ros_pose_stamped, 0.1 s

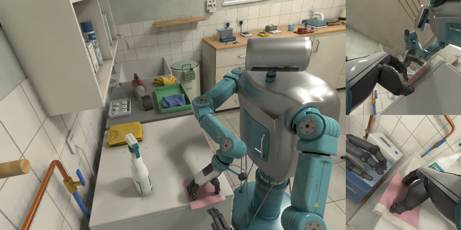R 472 187 866, 1 0 -100, 100 -9 1, 75, tips 15 1 125, 21 91 125, 4 91 125. L 479 280 851, 5 -98 -17, 2 17 -98, 52, tips 15 -13 124, 21 -80 126, 4 -81 125. Base. Camera 652 665 1555, -16 -83 -53, -96 25 -10
right_pose: {position: {x: 0.4725, y: 0.1873, z: 0.8662}, orientation: {x: 0.737, y: 0.676, z: 0.001, w: 0.004}}
right_gripper: {position: 0.0745}
right_thumb: {thumb_x: 0.0151, thumb_y: 0.0015, thumb_z: 0.1249}
right_index: {index_x: 0.0212, index_y: 0.0909, index_z: 0.1252}
right_middle: {middle_x: 0.0043, middle_y: 0.0911, middle_z: 0.1254}
left_pose: {position: {x: 0.4790, y: 0.2799, z: 0.8507}, orientation: {x: -0.011, y: 0.765, z: -0.643, w: 0.026}}
left_gripper: {position: 0.0520}
left_thumb: {thumb_x: 0.0149, thumb_y: -0.0133, thumb_z: 0.1241}
left_index: {index_x: 0.0215, index_y: -0.0800, index_z: 0.1256}
left_middle: {middle_x: 0.0038, middle_y: -0.0806, middle_z: 0.1253}
base: {forward: 0.0000, left: 0.0000, turn_left: 0.000}

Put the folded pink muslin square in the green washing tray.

right_pose: {position: {x: 0.4725, y: 0.1889, z: 0.8637}, orientation: {x: 0.737, y: 0.676, z: 0.003, w: 0.006}}
right_gripper: {position: 0.0673}
right_thumb: {thumb_x: 0.0151, thumb_y: 0.0074, thumb_z: 0.1254}
right_index: {index_x: 0.0212, index_y: 0.0853, index_z: 0.1257}
right_middle: {middle_x: 0.0043, middle_y: 0.0886, middle_z: 0.1254}
left_pose: {position: {x: 0.4793, y: 0.2800, z: 0.8505}, orientation: {x: -0.012, y: 0.765, z: -0.643, w: 0.026}}
left_thumb: {thumb_x: 0.0149, thumb_y: -0.0132, thumb_z: 0.1241}
left_index: {index_x: 0.0215, index_y: -0.0802, index_z: 0.1257}
base: {forward: 0.0001, left: 0.0000, turn_left: 0.000}
